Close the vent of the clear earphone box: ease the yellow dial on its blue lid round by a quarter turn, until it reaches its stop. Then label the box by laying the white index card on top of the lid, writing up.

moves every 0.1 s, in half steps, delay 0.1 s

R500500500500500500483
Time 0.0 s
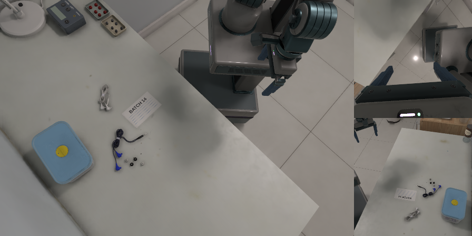C570 R582651334500600500502500600110e585560416

R482500495499500503500
R454502485500498507466
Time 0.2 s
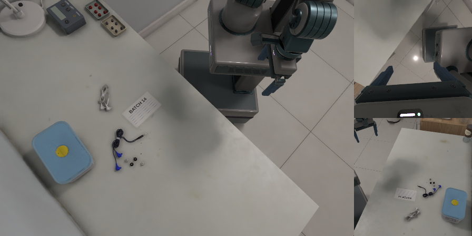C570 R580651334499600499502501600093e585560416

R426504475501498512500
R407506468500498514484
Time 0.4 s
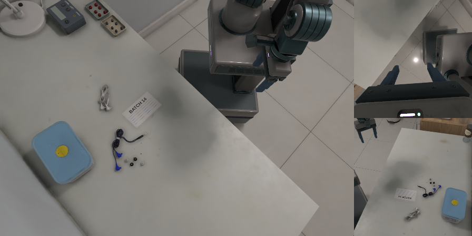C570 R573652331495600500501500600076e583560413

R396508466499498517500
R393508465500498519483
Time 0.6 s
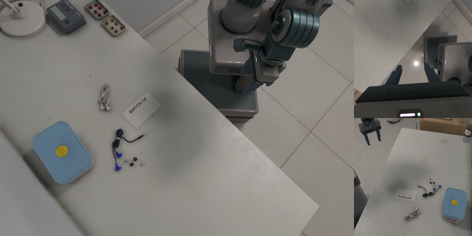C570 R561653327489599500500501600060e580561408

R393508465500496519500
R392508464500496519483
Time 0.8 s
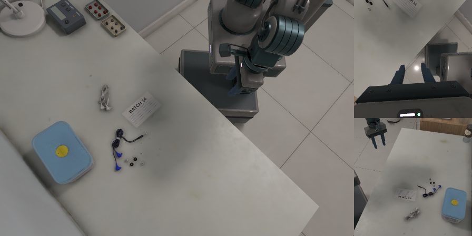C570 R550654323483599500499500600043e577563403

R392508464499498517500
R392510464498498518500
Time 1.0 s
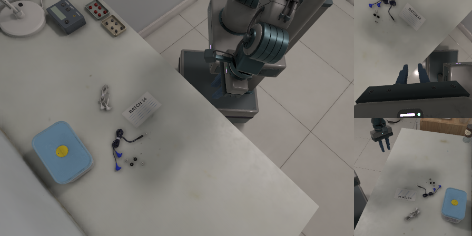C570 R538654319477597500498500600026e573565398

R392510464499496520500
R392510464499496520500
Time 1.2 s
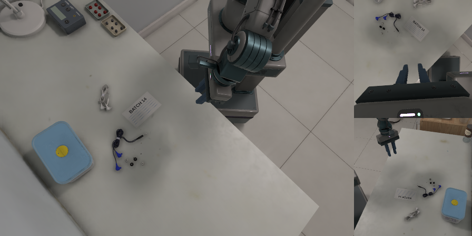C570 R526656315470595499497500600026e569567393

R392512464498498518500
R393512465498498518500
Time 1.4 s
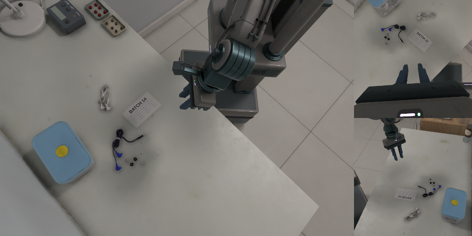C570 R515657311464593499496500600026e565570389

R394512463498496518500
R394512463499496517500
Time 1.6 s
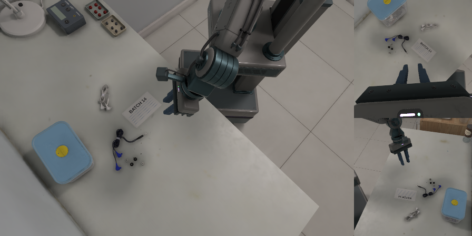C570 R503658307458591498495500600026e561573384

R392514464499498520500
R393514465499498520500
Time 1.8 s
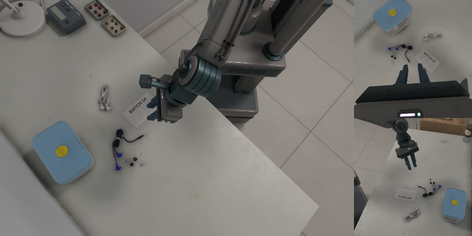C570 R491660303452588497494500600026e557578378

R395514464498496518500
R394516463498496518500
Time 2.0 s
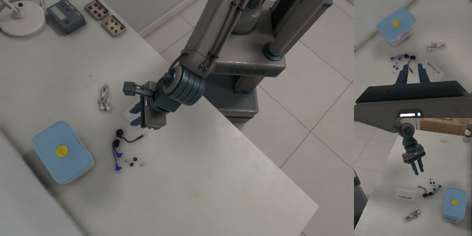C570 R480661299446584497493500600026e552583374

R394518463498496518500
R395518464498496518500
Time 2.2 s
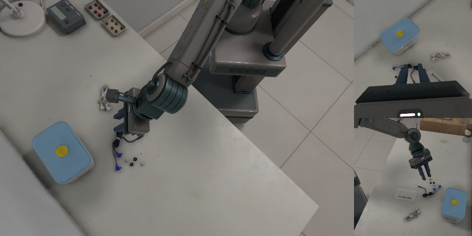C570 R468664295441581496492499600026e547589369

R395518464496496519500
R396518463496496519500
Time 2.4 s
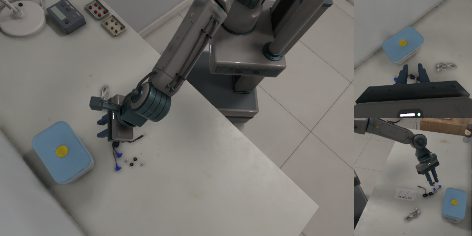C570 R457666292436577494490500600026e543597365

R400520465498498518500
R407520468497498517500
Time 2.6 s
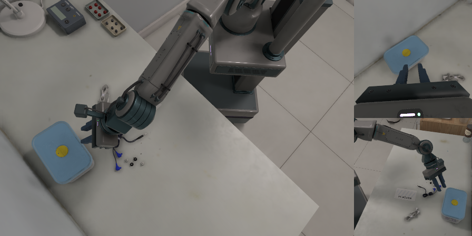C570 R446668288431572493490500599026e538606361

R421520471497496514500
R434516476499498513500
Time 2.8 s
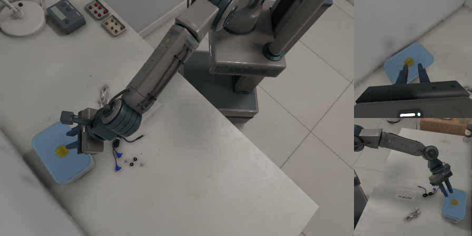C570 R437670285428569492489500599026e533615358

R458510484498498508500
R484506491
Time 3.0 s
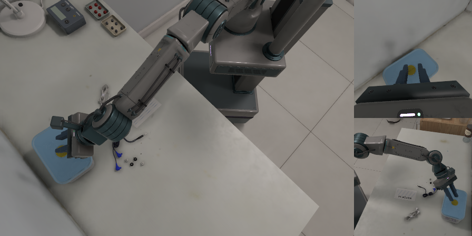C570 R432672283426567492488499599026e530623356

R497498499
hold
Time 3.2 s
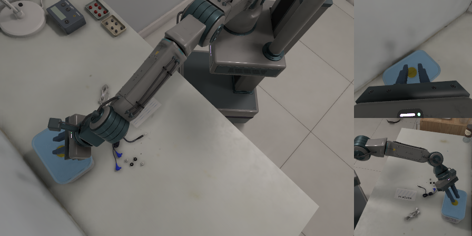C570 R431672283425566491488500599026e530623356

hold
hold
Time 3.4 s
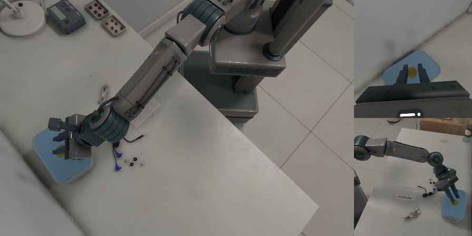C570 R431672283425566491488500599026e530623356

hold
R500502500499500503500
R497514495499502506500
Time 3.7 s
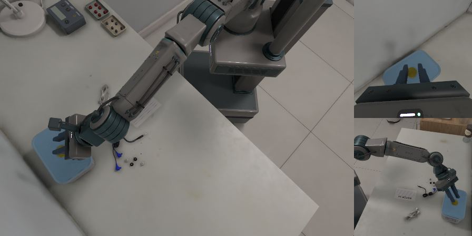C570 R431672283425565491488500599026e530623356

R495526489500502507500
R496530491
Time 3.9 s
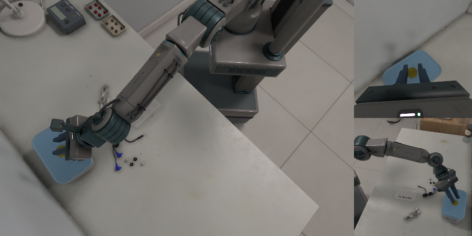C570 R431675282423564492489500599026e530626355

R497524495
R498516501
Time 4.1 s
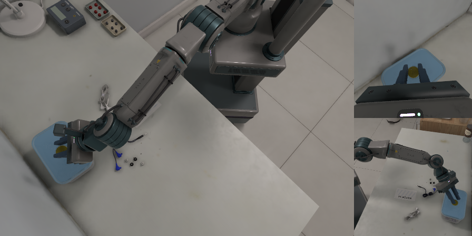C570 R430677281423563492489500599026e530628354

R500514500500498500495
R500508500499484498500
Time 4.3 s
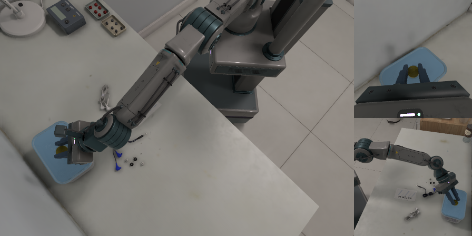C570 R430679281423563491488500599021e530628354

R499508498499470498496
R500506500501464497500
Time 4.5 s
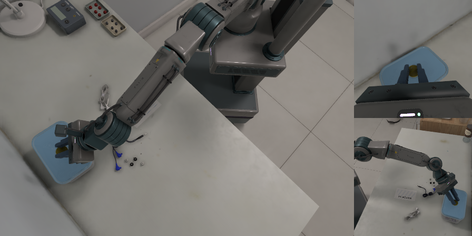C570 R430679281424563483478500598017e530623356

R502508499501464497496
R502508499502462496500
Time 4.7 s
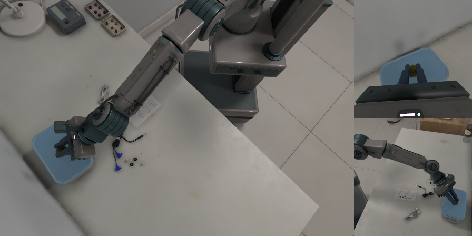C570 R430679281428564473465500594013e528618360

R502508499502462496497
R502510499502462496500
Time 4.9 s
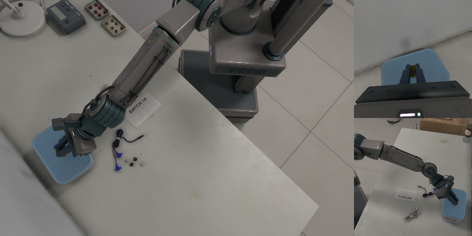C570 R430679280433564463452500588010e525615365

R502510499502462496497
R502512499502462496500
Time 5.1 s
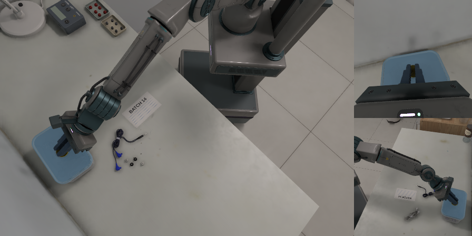C570 R431679280439565454440500580005e520614371

R500512500502464496503
R500512500505464497500
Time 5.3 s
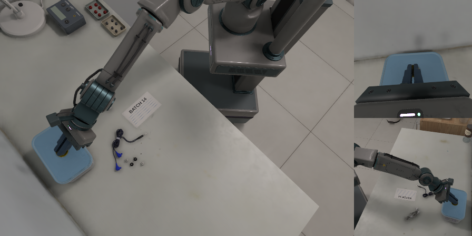C570 R431679280446565447430500571006e515615377

R502512499505462497500
R501512502502462496500
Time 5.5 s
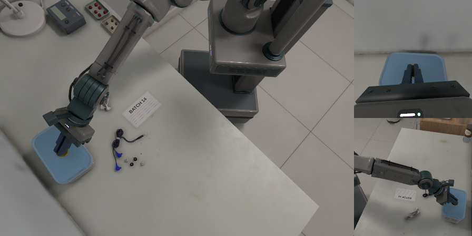C570 R431679280454566441421500561006e509619383

R501512502503462498500
R500512500503462498500
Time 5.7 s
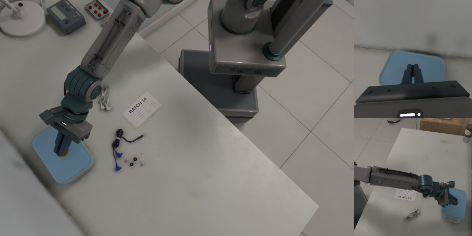C570 R431679280463567435413500549007e505625387

R500508500503464498504
R499494503503478498500
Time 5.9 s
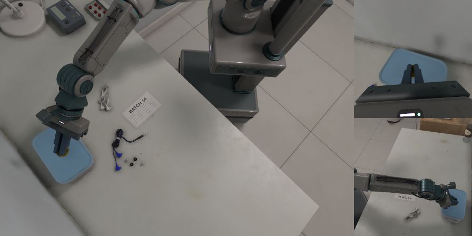C570 R431679280473567431407500537008e502631388

R499482503
R500480500
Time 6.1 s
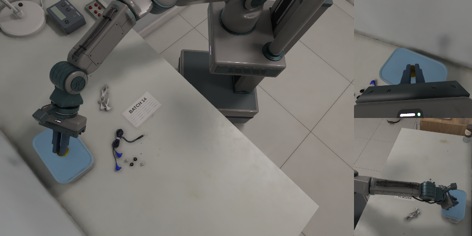C570 R431677280475568431406500534011e502632388

hold
R498500501
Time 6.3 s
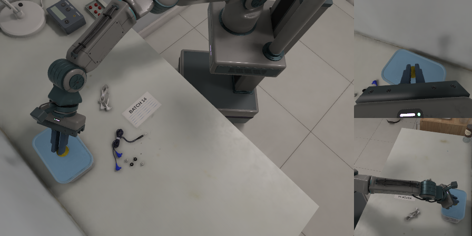C570 R431676280475568431406500534011e502631388

hold
hold
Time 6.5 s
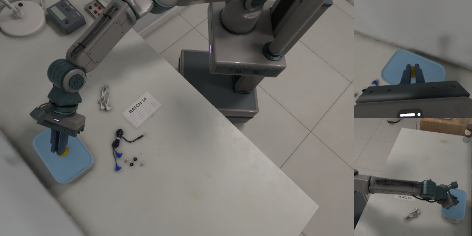C570 R431676280475568431406500534011e502631388

hold
R522488514500504500518
R544478531502508499534
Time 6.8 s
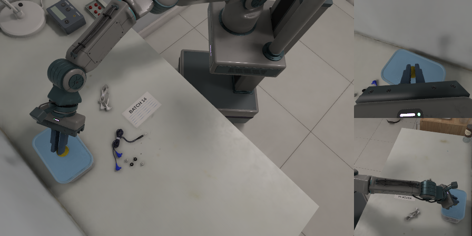C570 R431676280475568431406500534013e502628390

R562476550503512501500e515396567
R572492555503514498516e531392558
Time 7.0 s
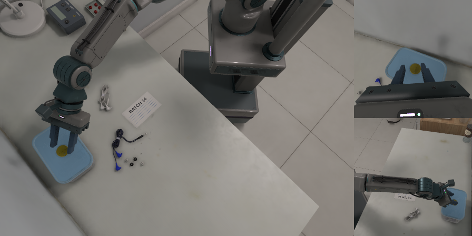C570 R437673284472569433407500538045e504617397

R577504559503516498500e548392540
R579508561503516498516e564394520
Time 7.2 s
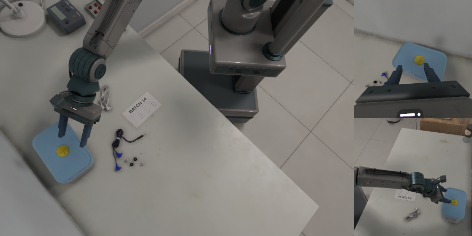C570 R445673290469569435410500543061e509605402

R580514560503514498500
R579520558505514497516
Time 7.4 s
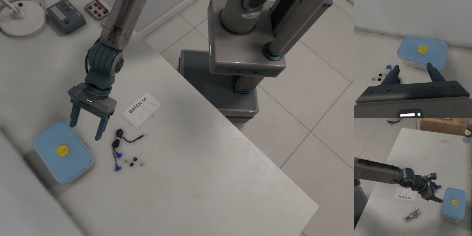C570 R454674297465570438413500549077e517594403

R578526556505516497500
R578528556505516497500
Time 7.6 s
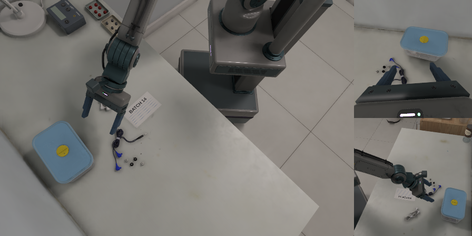C570 R462676304462571441415500553093e527585400

R578530556503516498500
R572536555503516498500
